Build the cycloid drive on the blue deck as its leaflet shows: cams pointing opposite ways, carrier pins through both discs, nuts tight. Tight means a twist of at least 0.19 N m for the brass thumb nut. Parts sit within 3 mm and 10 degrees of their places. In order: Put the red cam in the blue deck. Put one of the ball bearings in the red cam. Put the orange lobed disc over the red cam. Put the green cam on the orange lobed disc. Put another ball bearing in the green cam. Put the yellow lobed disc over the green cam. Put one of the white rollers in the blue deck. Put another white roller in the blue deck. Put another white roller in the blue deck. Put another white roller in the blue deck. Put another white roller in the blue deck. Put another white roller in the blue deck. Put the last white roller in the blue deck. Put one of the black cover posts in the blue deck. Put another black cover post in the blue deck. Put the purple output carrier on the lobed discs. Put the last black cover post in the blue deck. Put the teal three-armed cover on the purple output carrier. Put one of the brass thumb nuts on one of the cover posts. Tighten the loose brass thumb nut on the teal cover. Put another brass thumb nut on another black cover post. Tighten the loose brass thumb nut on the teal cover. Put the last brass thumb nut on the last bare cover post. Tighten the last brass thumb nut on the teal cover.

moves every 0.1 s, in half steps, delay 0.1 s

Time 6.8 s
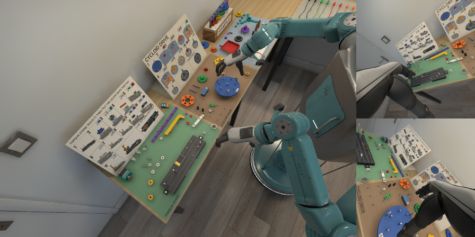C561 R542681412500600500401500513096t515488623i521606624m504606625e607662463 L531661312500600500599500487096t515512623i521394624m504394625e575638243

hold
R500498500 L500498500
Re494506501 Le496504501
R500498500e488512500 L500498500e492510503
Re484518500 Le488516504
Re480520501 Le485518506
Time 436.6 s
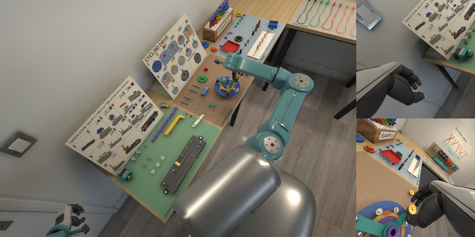C561 R557704429500600500573500568032t515523625i524570625m506570625e597659367 L376693255500600499563499423016t515469625i524437626m507437626e420647169

R519460518500464500500t500498500i500502500m500502500
R526472525500446500500
R531488530500436500500
R533496532500434500500e537522462
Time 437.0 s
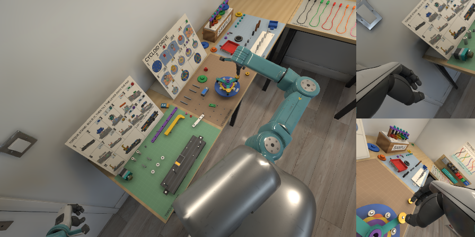C561 R562698434500600500545500589035t514521625i524572625m506572625e603661361 L376693255500600500563499423016t515469625i524437626m507437626e420647169

R533498532500432500500e530522467
R533500534500432500500e523516475
R533502534500432502500e514510484
R533502532500432500500e503508495
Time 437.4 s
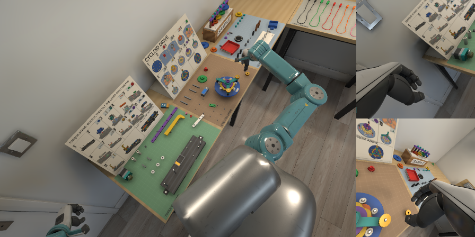C561 R569698440500600499498501600036t514521625i524572625m506572625e608665356 L376693254500600499563499423016t515469625i524437626m507437626e420647169

R533500532502432500500
R533500532502432500500
R533506532502432500500
R531520530500436500500
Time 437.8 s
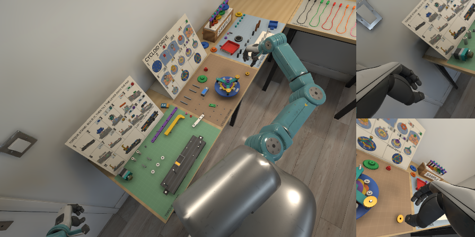C561 R576699447500600499451500587036t514521625i524572625m506572625e605664359 L376693255500600500563499423016t515469625i524437626m507437626e420647169

R528534528500442500500
R519550519502460500500
R509562509502480500500
R505556503
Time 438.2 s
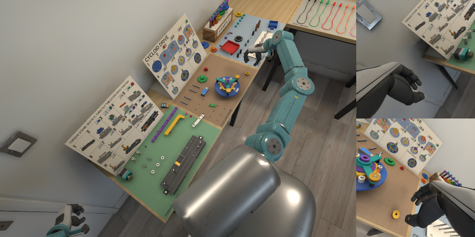C561 R580709451499600499427500568036t514521625i524572625m506572625e597661366 L376693255500600499563499423016t515469625i524437626m507437626e420647169

R502540502
R502522500
hold
hold
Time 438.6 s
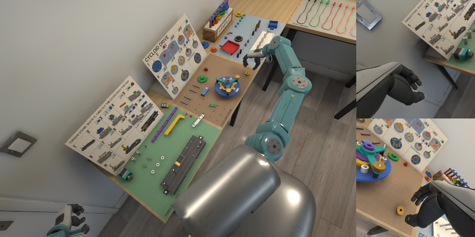C561 R580714451500600500427500568036t514521625i524572625m506572625e596662367 L376693255500600499563499423016t515469625i524437626m507437626e420647169

hold
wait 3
R495508497e505518495 Le498512500
R493518493
R491530491500498498500
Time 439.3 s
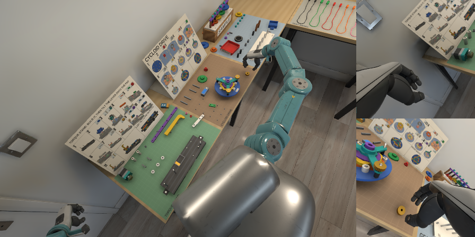C561 R579716450500600499427500568036t514521625i524572625m506572625e597664366 L376694255501600499563499423016t515469625i524437626m507437626e419649169

R488534490
R492536489
R497530494
R498524498
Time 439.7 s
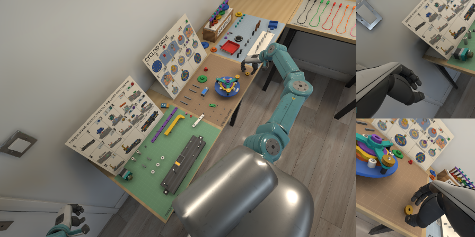C561 R578723449501600499426501568036t514521625i524572625m506572625e599666365 L376693255500600500563499423016t515469625i524437626m507437626e419649169

R500518500502500500500
R500510500
hold
hold
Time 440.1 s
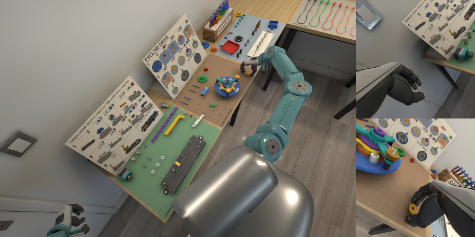C561 R578725449501600500426500568036t514521625i524572625m506572625e599666365 L376693255500600499563499423016t515469625i524437626m507437626e419649169

Rt501504500i500497500m500497500
Rt501506500i500495500m500495500
Rm500495500
Rt500505500i500495500m500495500
Rt500505500i500495500m500495500
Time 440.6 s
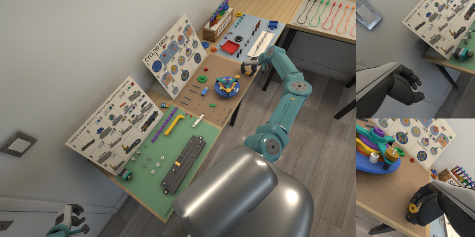C561 R578725449501600500426500568025t515527625i524567625m506567625e599666365 L376693255500600499563499423016t515469625i524437626m507437626e419649169

Rt500505500i500495500m500495500
Rt500505500i500495500m500495500
Rt500502500i499499500m500499500
Rt500506498i499498499m500498499
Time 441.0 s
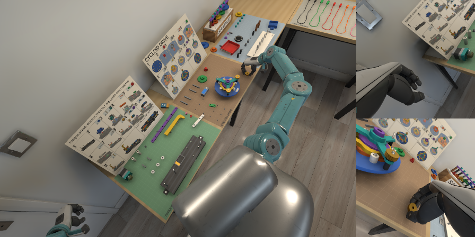C561 R578725449501600500426500568019t515529625i524563626m506563626e599666365 L376693255500600499563499423016t515469625i524437626m507437626e419649169

Rt501510497i499496498m500497498
Rt501512496i499494498m500495497
Rm500495498
hold
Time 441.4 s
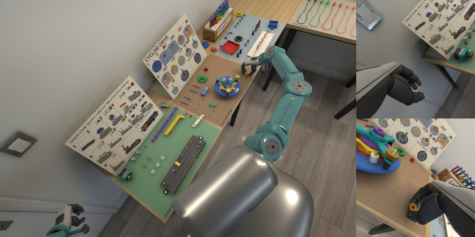C561 R578725449501600500426500568017t515531624i524564625m506563625e599666365 L376693255500600499563499423016t515469625i524437626m507437626e419649169

Rm500495498
hold
hold
R500486500
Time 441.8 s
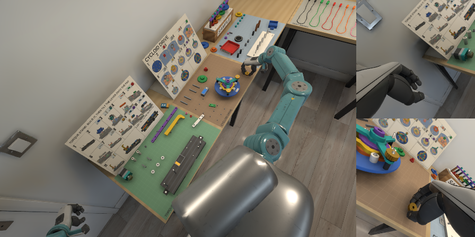C561 R578725449501600500426500568017t515531624i524564625m507563625e599666365 L376693255500600499563499423016t515469625i524437626m507437626e419649169

R500472500
R500452500
R498436500
R496426499
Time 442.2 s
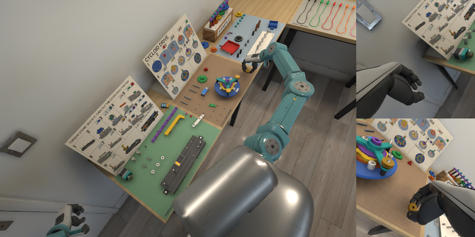C561 R578716449501600500426500568017t515531624i524563625m507563625e600665364 L376693255500600499563499423016t515469625i524437626m507437626e419649169

R492424497500496500500
R476428489500490500500
R455436482498482500500
R429456472498472500500
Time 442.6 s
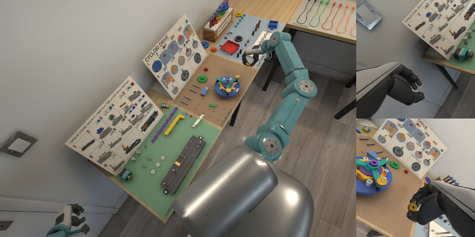C561 R573701447501600500422500562017t515531624i524563625m507563625e600662364 L376693255500600499563499423016t515469625i524437626m507437626e419649169

R410476464500464500500
R400490462500458500500
R397496460498458502500
R397500458498458502500
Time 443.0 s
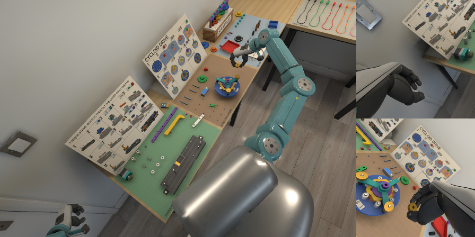C561 R552698439500600500407500538017t515531624i524563625m507563625e597661366 L376693255500600499563499423016t515469625i524437626m507437626e419649169

R399502460498458500500
R406502463500462500500
R419506467500468502500
R446512477498478502500
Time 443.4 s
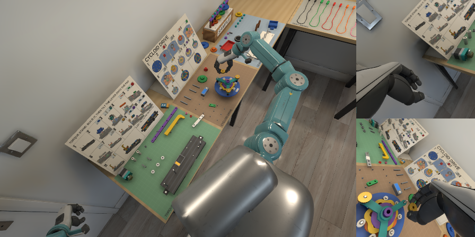C561 R533698431500600500401500511017t515531624i524563625m507563625e591658370 L376693255500600499563499423016t515469625i524437626m507437626e419649169

R474516490498488500500
R492514497
hold
R500500500500500502500
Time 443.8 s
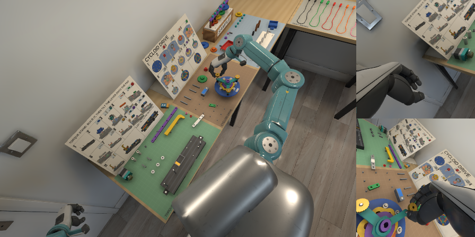C561 R529701430500600499400500506017t515531624i524563625m507563625e589658372 L376693255500600499563499423016t515469625i524437626m507437626e419649169

hold
hold
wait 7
R502500500
R504498501498500500500
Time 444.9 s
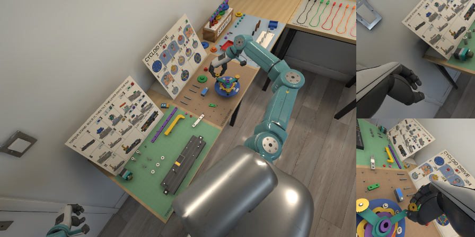C561 R529701430500600499400500506017t515531624i524563625m507563625e590658371 L376693255500600499563499423016t515469625i524437626m507437626e419649169

R506500501
R502504502
R502506500
R500506500
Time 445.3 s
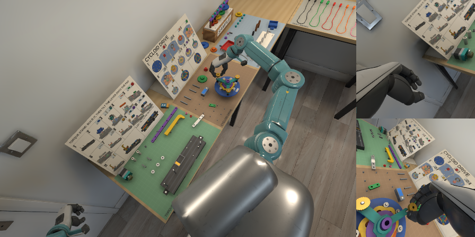C561 R530701430500600499400500506017t515531624i524563625m507563625e590658371 L376693255500600499563499423016t515469625i524437626m507437626e419649169

hold
R500504500
hold
R500504500
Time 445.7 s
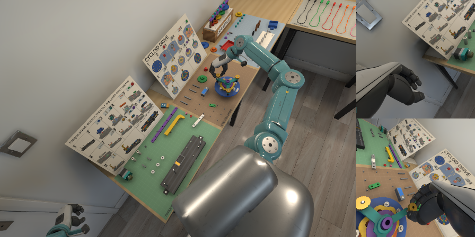C561 R530702430500600499400500506017t515531624i524563625m507563625e590658371 L376693255500600499563499423016t515469625i524437626m507437626e419649169

R500506500
R500508500
R500510500
R500510500
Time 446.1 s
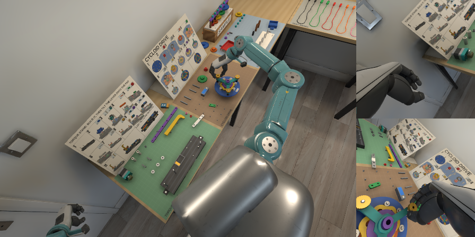C561 R530704430500600499400500506017t515531624i524563625m507563625e590658371 L376693255500600499563499423016t515469625i524437626m507437626e419649169

R500510500
R500510500
R500508500
hold
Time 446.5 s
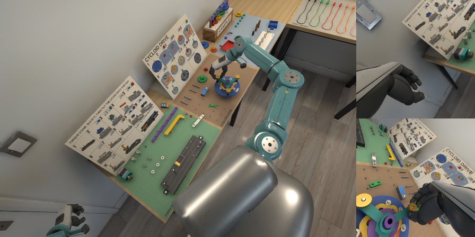C561 R530706430499600499400500506017t515531624i524563625m507563625e590658371 L376693255500600499563499423016t515469625i524437626m507437626e419649169

hold
R502500500500522498500t502512497i499493498m499494498
R502500498502548498500i499492498m499493498e537518475
R502500498504572497500
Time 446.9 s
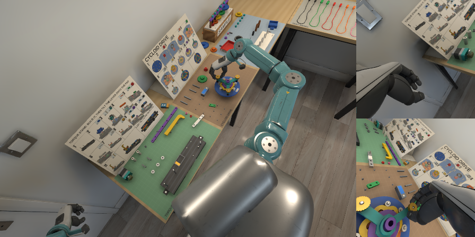C561 R530706430500600499402501522017t515531624i524563625m506563625e593660369 L376693255500600500563499423016t515469625i524437626m507437626e419649169

R500500498502588500500t502512497e542518466
R500500498500596500500
R500500498500598502500
R500500498502598500500
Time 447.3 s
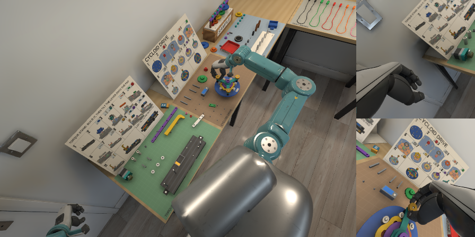C561 R530706430501600499436501577016t515531624i524563625m506563625e600661364 L376693255500600500563499423016t515469625i524437626m507437626e419649169

R500500498502602500500
R500500498500606500500
R498500500500610500500
R498500500500612500500
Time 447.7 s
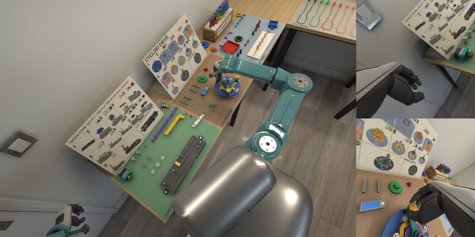C561 R530706430500600499506501600016t515531624i525563626m506563625e593659369 L376693255500600499563499423016t515469625i524437626m507437626e419649169

R498500500500614498500e414482549
R498500500500614498500e404476546
R498500500502612498500
R498500500502612498500
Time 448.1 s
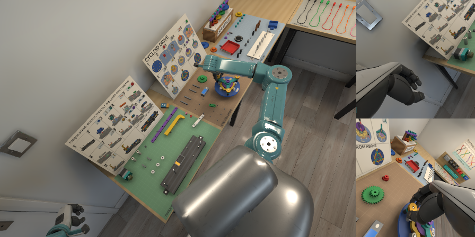C561 R530706430499600500577501564016t515531624i524563625m506562625e575655378 L376693255500600499563499423016t515469625i524437626m507437626e419649169

R498500500500612498500e400488522
R498502500498604498500t502508498i499496499m500497499e407482513
R498502500500582498500t500501500i500499500m500499500e424478507
R500500500500546498500t500499500i500501500m500501500
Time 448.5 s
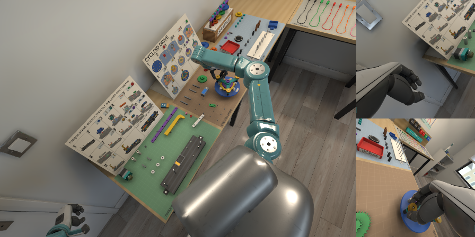C561 R530706430500600500600500497017t515530625i524563626m506563625e556652381 L376693255500600499563499423016t515469625i524437626m507437626e419649169

R502500502500496500500t500498500i500502500m500501500e500486500
R502500502500450500500t501498500i500502500m500502500e542494496
R502500500500412500500t501498500i500503500m500503500
R502500500500392500500t500495500i500505500m500506500
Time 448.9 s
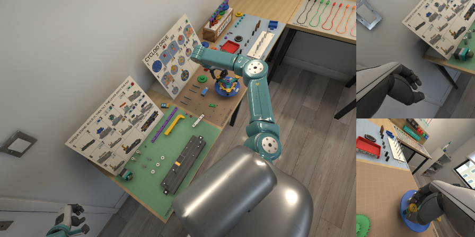C561 R530706430500600500597500525023t515527625i525565626m506565626e563651381 L376693255500600500563499423016t515469625i524437626m507437626e419649169

R500500500500384502500
R500500500500382502500t500498500i499502500m501503500
R500500500500382500500
R500500500500384500500
